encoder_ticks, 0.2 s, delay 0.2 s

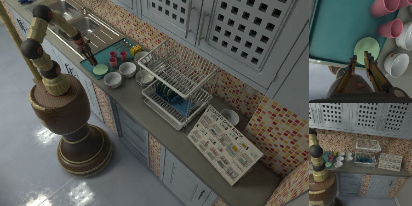R joints -34 -16 69 94 147 -41 35, 408 133 74, 15 -33 -93, 39 -85 36, 26. Torso joints 263. Base. Camera -260 -1282 1424, 43 44 -79, 71 -70 0
1667,1863,2837,3118,3725,1581,2447,26,263,0,0,2048

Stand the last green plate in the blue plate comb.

1667,1873,2832,3117,3734,1588,2437,26,263,0,0,2048
